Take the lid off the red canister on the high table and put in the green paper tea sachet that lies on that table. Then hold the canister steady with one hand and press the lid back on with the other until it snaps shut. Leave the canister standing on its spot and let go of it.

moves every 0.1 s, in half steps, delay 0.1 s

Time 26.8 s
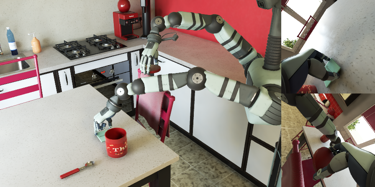C527 R512622545501600497447498415078t512492604i517583606m503584606r490583602e590587590 L458674502499600499594502533032t513490606i513428608m505463561r491466554e554616498

Lt500495499i501507500m500500497r500500498
Lt499507501i500498500m500500497r500500498
Lt499514501i500492499r500499498
L510510502m500500499
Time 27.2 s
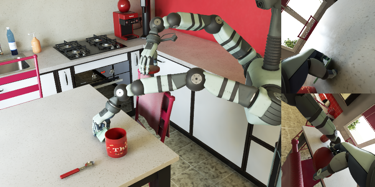C527 R511623544501600497447498415078t512492604i517583606m503584606r490583602e590587590 L457675502498600499594502533021t514480605i513429608m505463557r491466551e554616498

L508508501t499517501i500492499m500500501r500500501
L506504501t499520499i500488497m500500504r500501503
L506500499t500522498i500486497m500500505r500501505
L506496499t500518497i500488497m500500505
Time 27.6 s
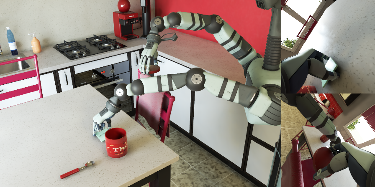C527 R511623544501600497447498415078t512492604i517583606m503584606r490583602e590587590 L458675502500600500594500533043t513498606i513421607m505464559r491466552e554616498

L506492499t500513496
L506490501t500504499
L504488501
L504488501t500498501
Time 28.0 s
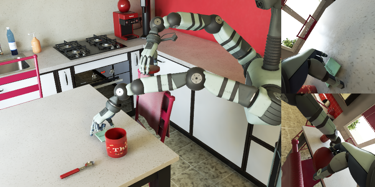C527 R511623544501600497447498415078t512492604i517583606m503584606r490583602e590587590 L458674502500600500594500533063t513513602i513411604m505464562r491466555e554616498

L504492499
L504496499
hold
hold
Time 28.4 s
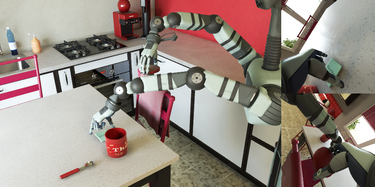C527 R511623544501600497447498415078t512492604i517583606m503584606r490583602e590587590 L458673502500600500594500533061t513510603i513411604m505464562r491466555e554615498

L504500499t500498501i500506502
L502500498t500496501i500508501
L500500500t500496501
L500502500t500496501
L502504500t500497501i500501501
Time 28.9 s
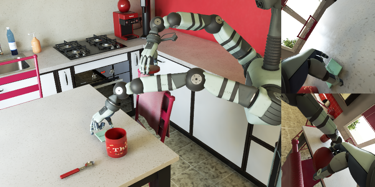C527 R511623544501600497447498415078t512492604i517583606m503584606r490583602e590587590 L457673502500600500594500533053t513506604i513419605m505464562r491466555e554617497

L504504499t500493501i500506501m500500499r500500499
L504504499t500499500i499500500m500499500r501500500
L504506501t500499500i500501500m500499500
L504506501t500493501i500507500m500500499r500500499
